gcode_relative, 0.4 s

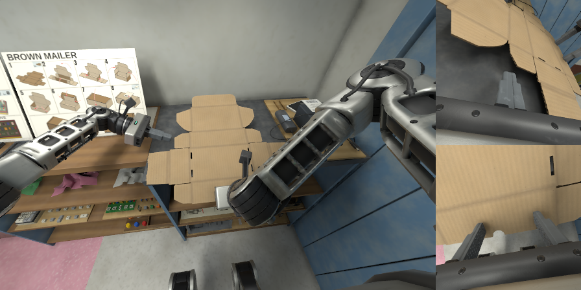R 324 -81 812, 50 0 -86, 0 -100 0, 80. L 533 116 862, -8 -90 -42, -100 9 0, 0. Base. Camera 120 -10 1231, 69 -9 -72, -13 -99 0

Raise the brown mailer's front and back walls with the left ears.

T1 G91 G1 X0.5 Y-0.6 Z-2.6
T2 G91 G1 X-0.2 Y-53.5 Z-17.6
